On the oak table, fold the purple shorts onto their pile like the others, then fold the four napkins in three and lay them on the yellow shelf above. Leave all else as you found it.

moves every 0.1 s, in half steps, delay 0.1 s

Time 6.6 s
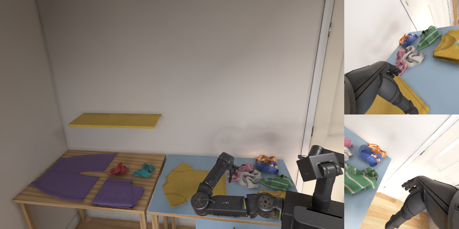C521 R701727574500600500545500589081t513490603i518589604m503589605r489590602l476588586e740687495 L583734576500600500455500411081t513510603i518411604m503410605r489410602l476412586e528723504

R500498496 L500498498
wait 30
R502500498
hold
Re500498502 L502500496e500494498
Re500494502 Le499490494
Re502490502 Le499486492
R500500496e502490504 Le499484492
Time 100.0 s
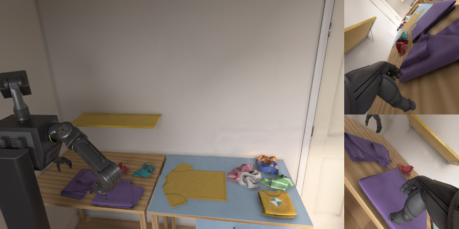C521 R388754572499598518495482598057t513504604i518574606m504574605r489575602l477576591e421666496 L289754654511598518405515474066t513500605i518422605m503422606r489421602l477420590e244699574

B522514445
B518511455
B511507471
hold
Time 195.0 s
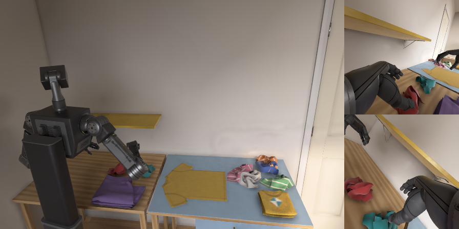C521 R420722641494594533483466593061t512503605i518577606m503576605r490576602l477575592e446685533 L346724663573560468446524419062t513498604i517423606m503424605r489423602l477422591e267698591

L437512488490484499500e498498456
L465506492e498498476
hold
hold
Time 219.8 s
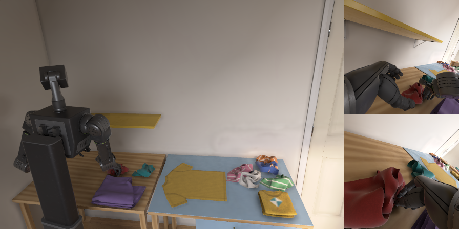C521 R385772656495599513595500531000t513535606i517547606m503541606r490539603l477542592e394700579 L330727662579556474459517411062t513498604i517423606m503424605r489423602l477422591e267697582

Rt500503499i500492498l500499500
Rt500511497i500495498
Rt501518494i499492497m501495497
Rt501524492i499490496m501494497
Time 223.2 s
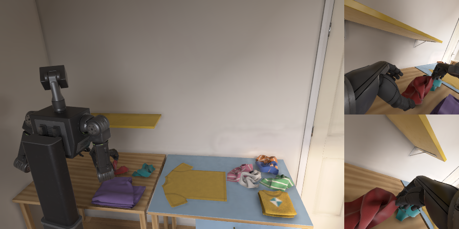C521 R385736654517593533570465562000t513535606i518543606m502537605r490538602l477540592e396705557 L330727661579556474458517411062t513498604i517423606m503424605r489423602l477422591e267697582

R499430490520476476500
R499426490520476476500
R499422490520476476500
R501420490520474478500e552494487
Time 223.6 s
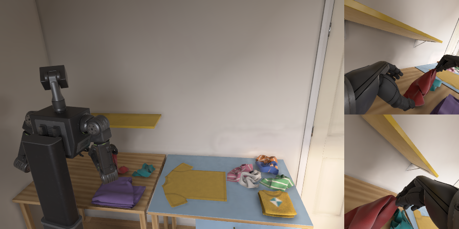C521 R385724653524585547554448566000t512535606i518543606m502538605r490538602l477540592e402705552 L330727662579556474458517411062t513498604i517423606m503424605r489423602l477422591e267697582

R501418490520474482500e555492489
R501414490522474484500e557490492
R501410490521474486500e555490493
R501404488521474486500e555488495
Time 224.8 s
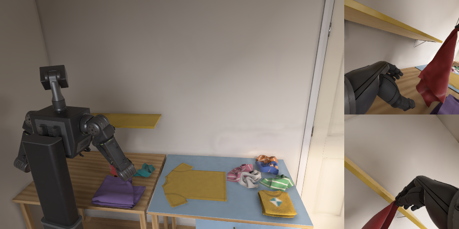C521 R385678650515558580511418557000t511535605i518542605m502538606r490538602l477540592e427699552 L330727662579556474458517411062t513498604i517423606m503424605r489423602l477422591e267697582

hold
hold
hold
hold
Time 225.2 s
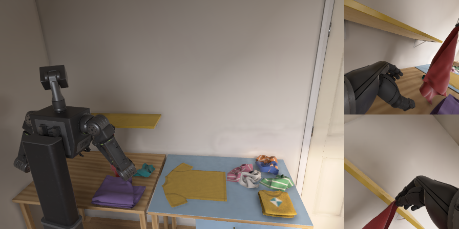C521 R385677650514557581510418556000t511535605i518542605m502538606r490538602l477540592e427699552 L330727662579556474459517411062t513498604i517423606m503424605r489423602l477422591e267697582

hold
hold
hold
hold
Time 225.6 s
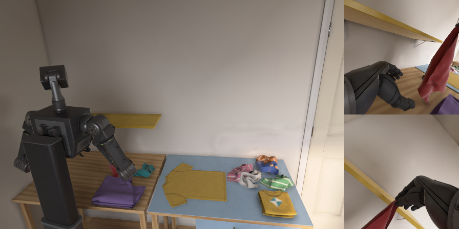C521 R385677650514557581510418556000t511535605i518542605m502538606r490538602l477540592e427699552 L330727662579556474458517411062t513498604i517423606m503424605r489423602l477422591e267697582

hold
hold
hold
hold
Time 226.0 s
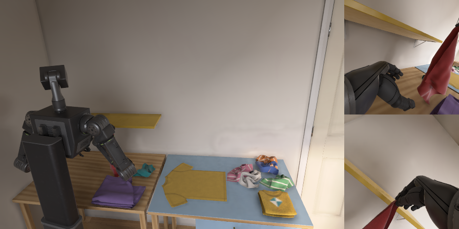C521 R385677650514557581510418556000t511535605i518542605m502538606r490538602l477540592e427699552 L330727662579556474458517411062t513498604i517423606m503424605r489423602l477422591e267697582

hold
hold
hold
hold
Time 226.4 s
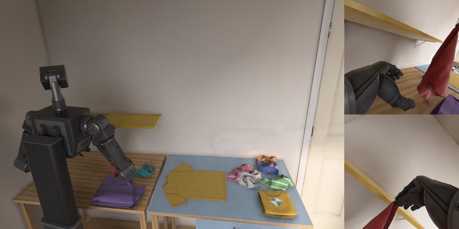C521 R385677650514557581510418556000t511535605i518542605m502538606r490538602l477540592e427699552 L330727662579556474458517411062t513498604i517423606m503424605r489423602l477422591e267697582

hold
hold
hold
hold
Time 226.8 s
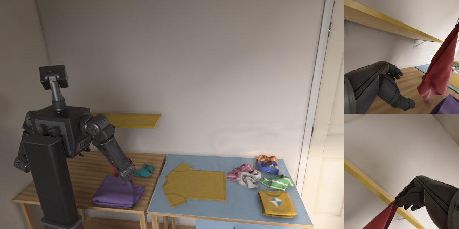C521 R385677650514557581510418556000t511535605i518542605m502538606r490538602l477540592e427699552 L330727662579556474458517411062t513498604i517423606m503424605r489423602l477422591e267697582

hold
hold
hold
hold
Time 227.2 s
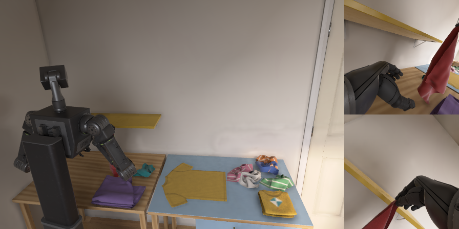C521 R385677650514557581510418556000t511535605i518542605m502538606r490538602l477540592e427699552 L330727662579556474458517411062t513498604i517423606m503424605r489423602l477422591e267697582

R502492498500494500500
R504484498500486500500
R508474501500478500500
R510468501500472500500
R510466501500466500500
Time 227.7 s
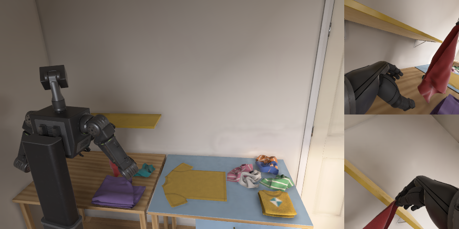C521 R385675650510557582507418557000t511535605i518542605m502538606r490538602l477540592e432697553 L330727662579556474459517411062t513498604i517423606m503424605r489423602l477422591e267697582

R510468501500464500500
R508472501500464500500
R508478501500466500500m502495497
R506484501500466500500
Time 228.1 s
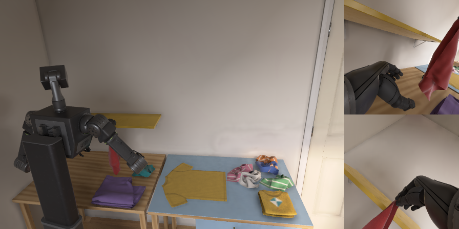C521 R386670651494557582496418557000t511536605i518542605m502539606r490538602l477540592e445689555 L330727662579556474459517411062t513498604i517423606m503424605r489423602l477422591e267697582

R506488501500464500500
R506490501500464502500
R508492501500464502500
R508492501500464500500
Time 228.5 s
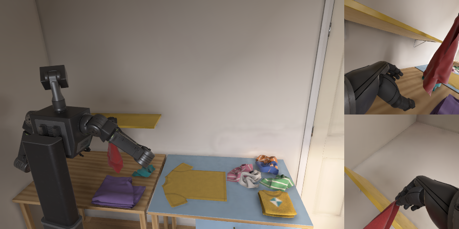C521 R386667652475557578482418555000t511536605i518542605m503540607r490538602l477540592e456679555 L330727661579556474459517411062t513498604i517423606m503424605r489423602l477422591e267697582

R506492501500464500500
R506492501500466500500
R506494501500466500500
R506494501500466500500
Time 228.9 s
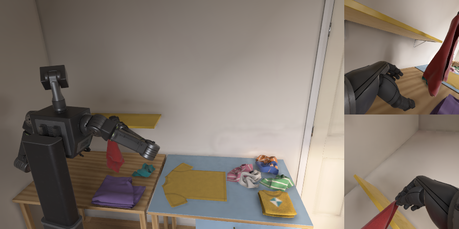C521 R387666652460557572472418550000t512537605i518542605m503540606r490538602l477540592e463669556 L330727661579556474459517411062t513498604i517423606m503424605r489423602l477422591e267697582

R504494500500464500500
R504494500500464502500
R504494502500464500500
R504494502500466500500
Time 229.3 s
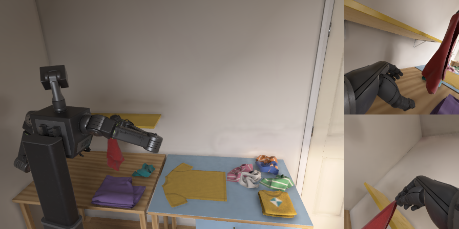C521 R387665652446557562462418543000t511538605i518542605m504538605r490538602l477540592e468659559 L330727661579556474459517411062t513498604i517423606m503424605r489423602l477422591e267697582

R504496502500466500500
R504496500500466500500
R504496500500464500500
R504498500498464500500
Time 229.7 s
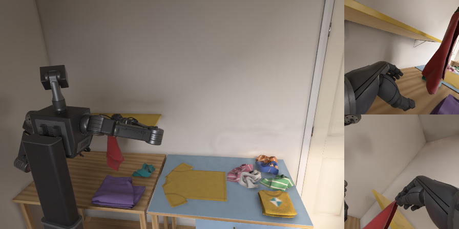C521 R388665653434557549454418534000t511538605i518542605m504538605r490538602l477540592e470652565 L330727661579556474459517411062t513498604i517423606m503424605r489423602l477422591e267697582

R502498500498466500500
R500498502500470498500
R500498500500478498500
R498498500500486500500
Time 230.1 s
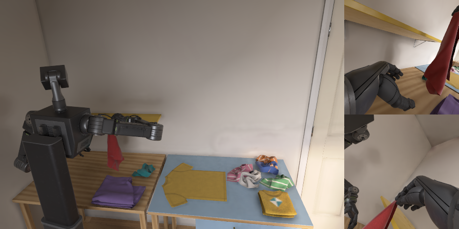C521 R388664653425557532448418523000t511538605i518542605m503538605r490538602l477540592e469648572 L330727662579556474459517411062t513498604i517423606m503424605r489423602l477422591e267697582

hold
hold
hold
hold
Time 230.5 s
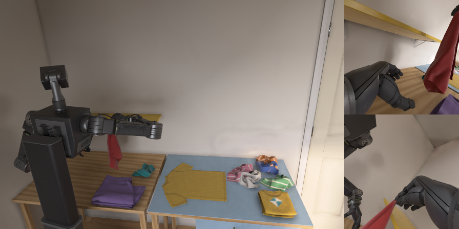C521 R388664653423557527446418520000t511538605i518542605m503538605r490538602l477540592e469648574 L330727661579556474458517411062t513498604i517423606m503424605r489423602l477422591e267697582

R500500498
hold
hold
hold
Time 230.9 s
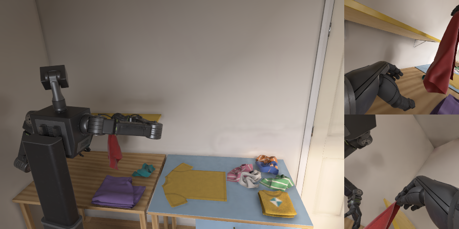C521 R388664653423557527446418520000t511538605i518542605m503538605r490538602l477540592e469648574 L330727661579556474458517411062t513498604i517423606m503424605r489423602l477422591e267697582

hold
hold
hold
hold
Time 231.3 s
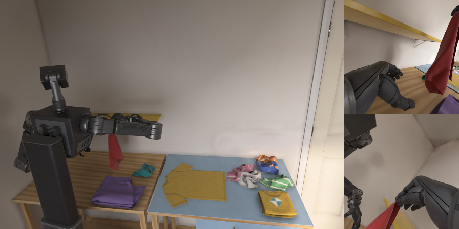C521 R388664653423557528446418520000t511538605i518542605m503538605r490538602l477540592e469648574 L330727661579556474458517411062t513498604i517423606m503424605r489423602l477422591e267697582

hold
hold
hold
hold
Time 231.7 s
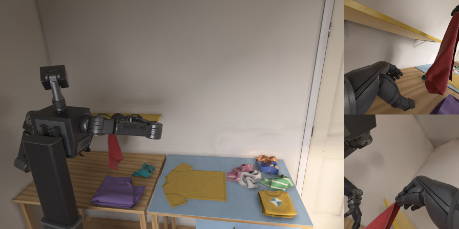C521 R388664653423557528446418520000t511538605i518542605m503538605r490538602l477540592e469648574 L330727661579556474458517411062t513498604i517423606m503424605r489423602l477422591e267697582

hold
hold
hold
hold
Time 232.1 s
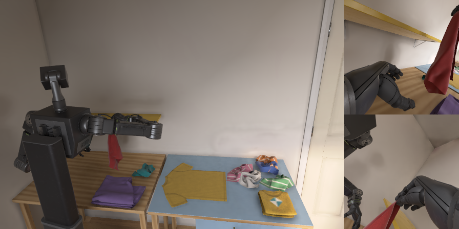C521 R388664653423557528446418520000t511538605i518542605m503538605r490538602l477540592e469648574 L330727661579556474458517411062t513498604i517423606m503424605r489423602l477422591e267697582

hold
hold
hold
hold
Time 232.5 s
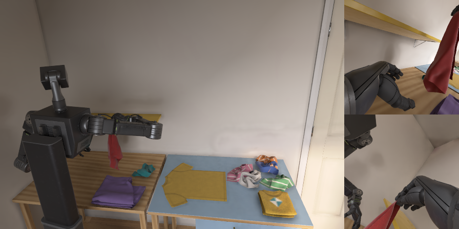C521 R388664653423557528446418520000t511538605i518542605m503538605r490538602l477540592e469648574 L330727661579556474458517411062t513498604i517423606m503424605r489423602l477422591e267697582

hold
hold
hold
hold
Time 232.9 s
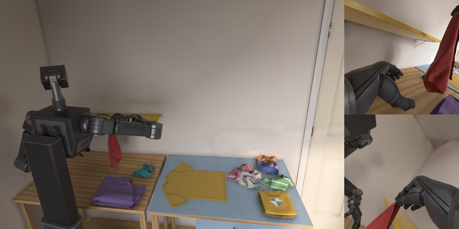C521 R388664653423557528446418520000t511538605i518542605m503538605r490538602l477540592e469648574 L330727661579556474458517411062t513498604i517423606m503424605r489423602l477422591e267697582

hold
hold
hold
hold
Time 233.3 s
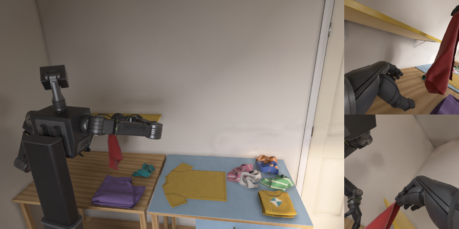C521 R388664653423557528446418520000t511538605i518542605m503538605r490538602l477540592e469648574 L330727661579556474458517411062t513498604i517423606m503424605r489423602l477422591e267697582

hold
L503500490498494500500t500497500i500501500m500503500r500502500l500503501
L510498481494488497500t500491500i500507500m500508500r500508500l500508501
R498498496 L519498466491480493500t500488500i500510500m500512500r500512500l500511501
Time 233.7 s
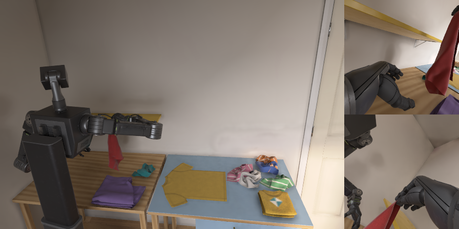C521 R388665653423557527446418520000t511538605i518542605m503538605r490538602l477540592e469648574 L331727661579556475460517410059t513496605i517424606m503425606r489424602l477424591e267697581

L526498456489474491500t500495500i500510500m500505500r500510500l500505500
L533498451487468489500t500496500i500503500m500505500r500505500l500504500
L537498449487468489500t500501500m500501500r500502500e528492422
L541498450487468489500t500495499i500502499m500503499e519488430
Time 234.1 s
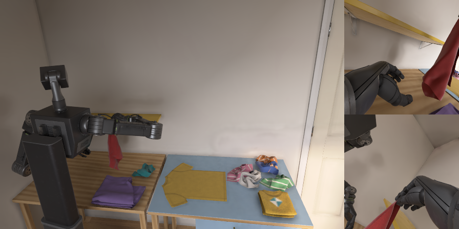C521 R388664652423557528446418520000t511538605i518542605m503538605r490538602l477540592e469648574 L336726654585550485476512404041t513488605i517434606m503435606r489435602l477433592e270697570

L545498452487468491500t500499500m500501500e516484435
L549498455487466491500t500497500m500502500e524484438
L553498455487466489500t500492499i500504500m500503500e536486439
L556498457489468487500t500498500i500501501m500501500e544486444
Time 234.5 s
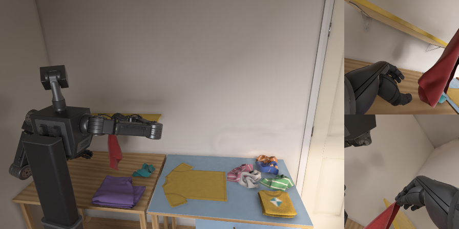C521 R388664653423557527446418520000t511538605i518542605m503538605r490538602l477540592e469648574 L344726647590545499497505400036t513485604i517436605m503437605r489436602l477434592e274694558

L562496458493468485500t500502500m500499500e550486447
L566496458499468486500i500499500
L571498455502468484500
L575498455504468484500
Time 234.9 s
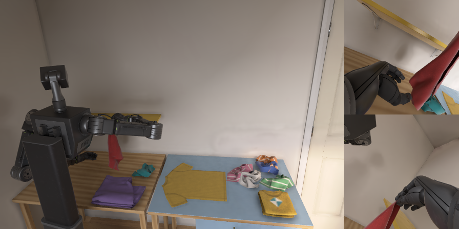C521 R388664652423557527446418520000t511538605i518542605m503538605r490538602l477540592e469648574 L355725640592537516517501401035t513484604i517437605m503437605r489436602l477434592e283692548

L577500455504468484500e525498490
L566500460503474486500e510506505
L550502467501480490500e505510513
L528500479501488494500e503506508
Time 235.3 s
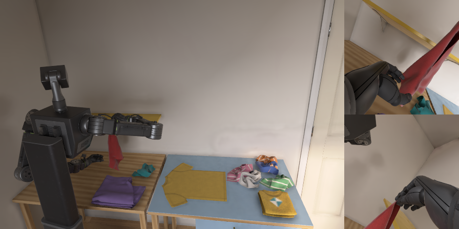C521 R389664652423557528446418520000t511538605i518542605m503538605r490538602l477540592e469648574 L369725633590528533534501406036t513485604i517437605m503436605r489436602l477434592e289691545

Le502502504
hold
hold
hold
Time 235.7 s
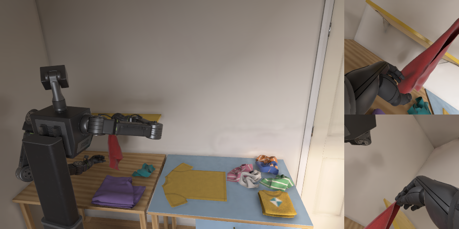C521 R388664652423557528446418520000t511538605i518542605m503538605r490538602l477540592e469648574 L371725632589526537538500408036t513485604i517437605m503436605r489436602l477434592e290692546

hold
hold
L496500502
hold
hold
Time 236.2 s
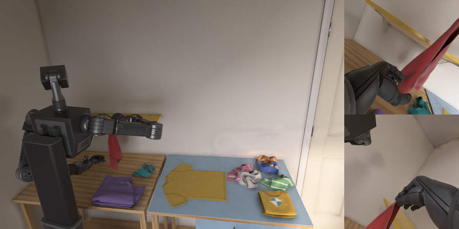C521 R388664652423557528446418520000t511538605i518542605m503538605r490538602l477540592e469648574 L371725632589526537538500407036t513485604i517437605m503436605r489436602l477434592e290692546

hold
hold
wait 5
Le478510522
Le453520548
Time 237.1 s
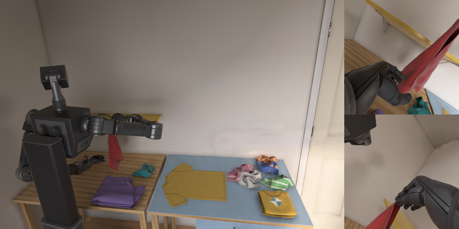C521 R388664652423557528446418520000t511538605i518542605m503538605r490538602l477540592e469648574 L371725632589526537538500407036t513485604i517437605m503436605r489436602l477434592e290692546

Le432526576
Le428528595
Le431524612
Le440520621
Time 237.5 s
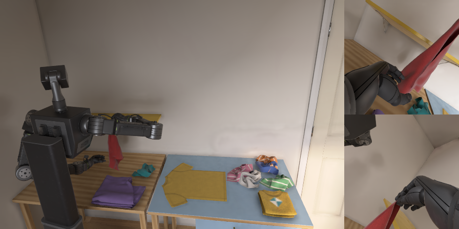C521 R388664653423557528446418520000t511538605i518542605m503538605r490538602l477540592e469648574 L371725632589526537538500408036t513485604i517437605m503436605r489436602l477434592e280696557

L504504502496502498500e459514610
L517508508486508495500e486512579
L537508512481510492500e514512546
L551504511
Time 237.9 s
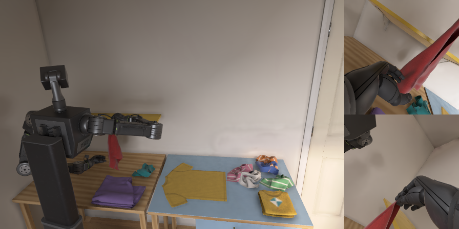C521 R388664653423557528446418520000t511538605i518542605m503538605r490538602l477540592e469648574 L373726633591526534536495407036t513485604i517437605m503436605r489436602l477434592e272699575

L562500508
L564498506
L554498505
L532498503
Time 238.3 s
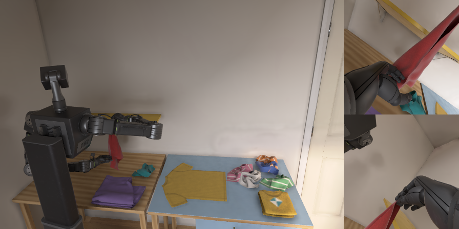C521 R388664652423557528446418520000t511538605i518542605m503538605r490538602l477540592e469648574 L384726635592525531534490406036t513485604i517437605m503436605r489436602l477434592e280702578

hold
hold
hold
hold
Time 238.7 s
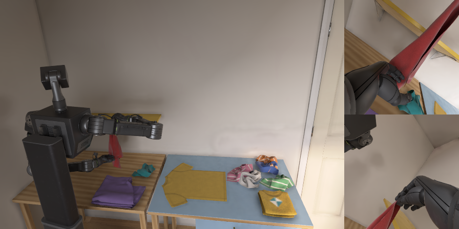C521 R388664652423557528446418520000t511538605i518542605m503538605r490538602l477540592e469648574 L387726635592526530534490406036t513485604i517437605m503436605r489436602l477434592e284703578

hold
hold
hold
hold
